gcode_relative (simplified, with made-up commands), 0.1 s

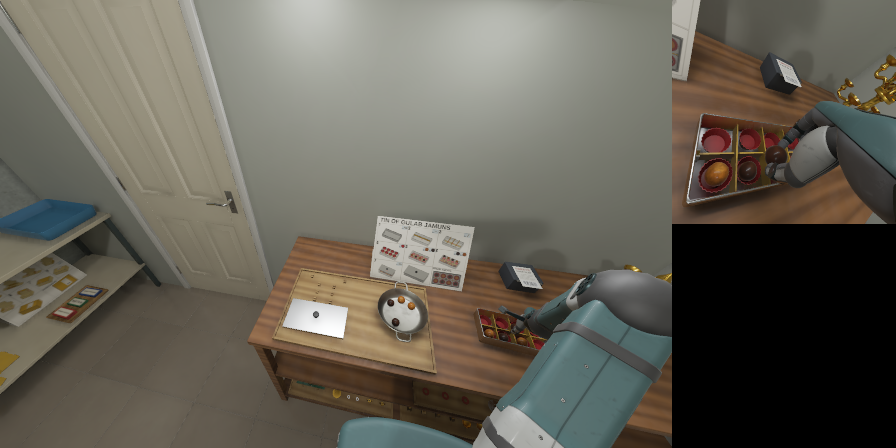R 542 -356 108, 6 1 -100, 75 -66 4, 14, tips 15 26 124, 15 66 125, 7 44 69. Base. Camera 24 191 890, 76 16 -63, 21 -98 0

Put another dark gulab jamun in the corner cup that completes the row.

G91 G1 X-0.5 Y-23.5 Z-3.3 A0.1 B-0.1 C-1.7 S0.0
